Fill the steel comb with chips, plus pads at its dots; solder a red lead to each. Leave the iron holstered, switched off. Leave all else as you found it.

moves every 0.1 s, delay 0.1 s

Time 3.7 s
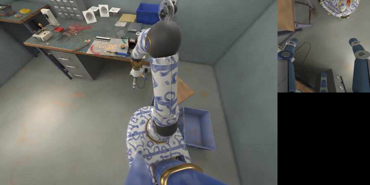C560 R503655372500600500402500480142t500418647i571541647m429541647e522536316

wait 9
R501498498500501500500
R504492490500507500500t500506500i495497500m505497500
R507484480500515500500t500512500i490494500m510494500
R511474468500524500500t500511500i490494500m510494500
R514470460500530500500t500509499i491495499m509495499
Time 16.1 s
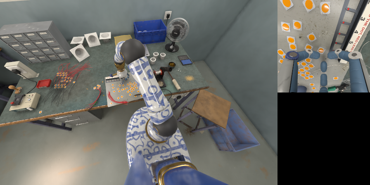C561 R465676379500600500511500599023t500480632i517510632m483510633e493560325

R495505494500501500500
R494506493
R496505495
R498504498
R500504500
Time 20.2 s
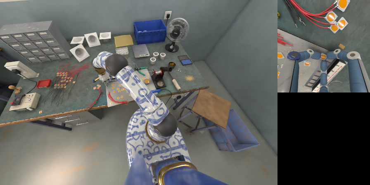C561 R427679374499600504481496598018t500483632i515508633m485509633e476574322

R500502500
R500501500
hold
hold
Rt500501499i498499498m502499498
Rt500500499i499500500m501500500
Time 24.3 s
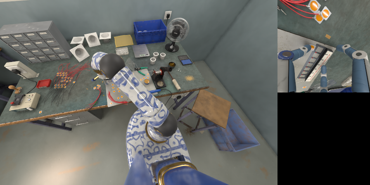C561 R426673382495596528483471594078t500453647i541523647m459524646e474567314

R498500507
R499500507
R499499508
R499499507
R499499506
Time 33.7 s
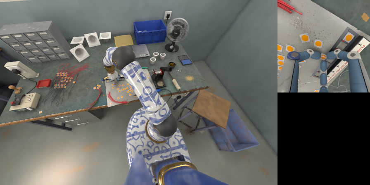C561 R445680377500600503483497598018t500483632i515508632m485508632e484567324

Rt500498500i502501500m498501500
hold
Rt500499500
R500498499
R500494499
R501493499
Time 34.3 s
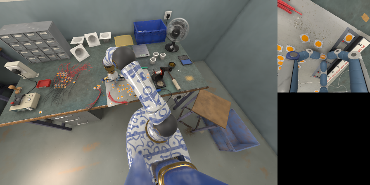C561 R445679377500600503483497598021t500481633i516509632m484509632e484567324

hold
hold
hold
R500497499t500494500i505503500m495503500
R500496499t500488501i510506500m490506500
R499495501503500501500t500486504i514508505m486508505
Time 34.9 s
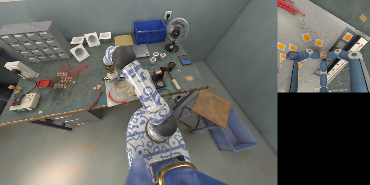C561 R445678377500600503483497598024t500480633i517510632m483510632e485565323

R499495504506500501500t500486508i515509511m485509511
R499494505507500501500t500484512i512507511m488507511
R499494506507500501500i510506509m490506509
R499494506507500502500t500493505
R499495505507500502500i503502502m497502502
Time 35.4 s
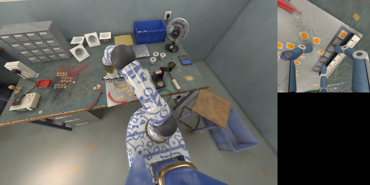C561 R445675379498599512483488598071t500456645i537521644m463521644e484562320

R499495506508500501500
R499495507508500501500t500499500
R499495505507500501500
R500496505506500501500
R499500503504500501500
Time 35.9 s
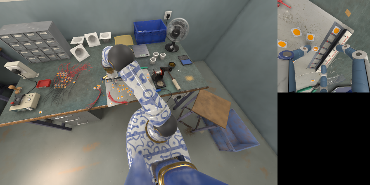C561 R444672382496597525483475595077t500453647i540523646m460523646e483559316

R500504501
R500503500501500500500
hold
hold
hold
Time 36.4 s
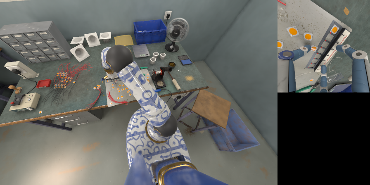C561 R444673383495596529484471594077t500454647i540523646m460523646e482559315

hold
R500500504
R499500507t500499500
R499500509
R499500508
R499500508
R499500507
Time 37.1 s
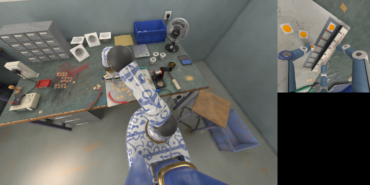C561 R444673386495596529484471594078t500453647i540523646m460523646e482561316

R499500507
R499500507
R499500507
R499499506t500501500
R499499505
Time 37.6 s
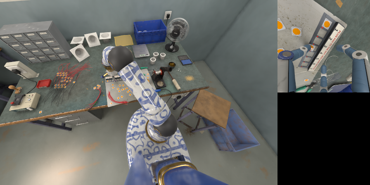C561 R443673390495596529484471594078t500452647i540523646m460523646e482563319

R499499505
R499500504t500501500
R500500503
hold
R500499500
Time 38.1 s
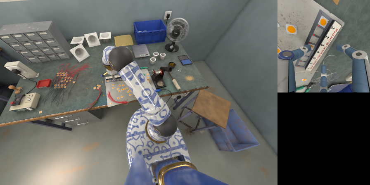C561 R442672392495596529484471594077t500453647i540523646m460523646e482564320

R500496497
R501494495
R501495496
hold
hold
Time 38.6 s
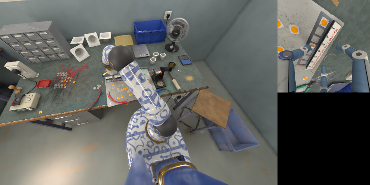C561 R443671391495596529484471594077t500454647i540523646m460523646e483562318

R501500494498492500500t500503500i498499500m502499500
R503499488497483499500t500508494i493496493m507496493
R505499482495474498500t500511490i490494489m510494489
R505499478494467497500t500512488i489494488m511494488
R506500476494464497500t500511491i490494492m510494492
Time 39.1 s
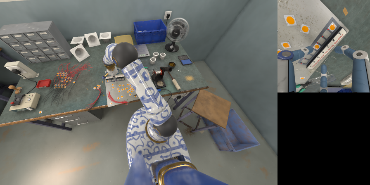C561 R443671386491597524463475590060t500462641i533519640m467519640e488560320

R507500475494463496500i490495496m509495496
R507503475495463495500i492495499m508495499
R506505475496464495500t500502500i495497500m505497500
R506508475496464494500t500504500i496498500m504497500
R506509476497463494500t500506500
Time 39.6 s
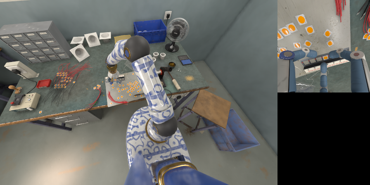C561 R447672373488599508414486550033t500473632i520511633m480511633e498557325

R506510477498463493500t500502499i499499499m501500499
R505509480499465493500t500503499i496498498m504498498
R503508484499471494500t500503500i499499500m501500500
R502506489500478496500t500501500i498499499m502499499
R501503495500487498500t500501501i501501501m499501501
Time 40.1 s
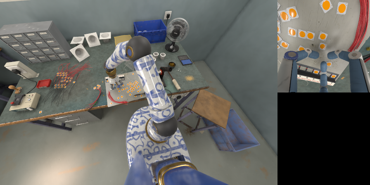C561 R450677362498600500400498490023t500479632i516509632m484509632e499559327

R500500498
hold
Rt500501500
hold
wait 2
R504502496
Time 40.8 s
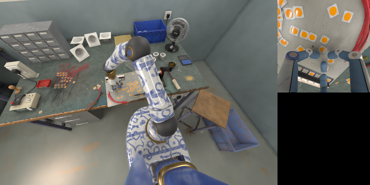C561 R450677360500600500402500479024t500480633i517510632m483510633e499559327

R508504493
R508504492
R505504495
R502504497
R501504499
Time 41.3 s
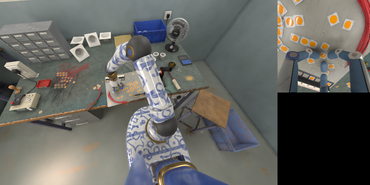C561 R453679358500600500402500479024t500480633i517510632m483510633e500558326

hold
R500501500
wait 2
Rt500505500i496497500m504497500
hold
Ri496497500m504497500
Rt500500499i499499499m501500499
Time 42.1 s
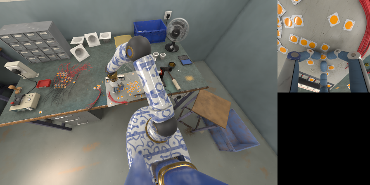C561 R453680357500600500402500479018t500484633i515509633m485509633e499558327

Rt500502498i496498497m504498497
Ri495497496m505497496
Rt500503498
Rm505498497
Ri495498497
hold
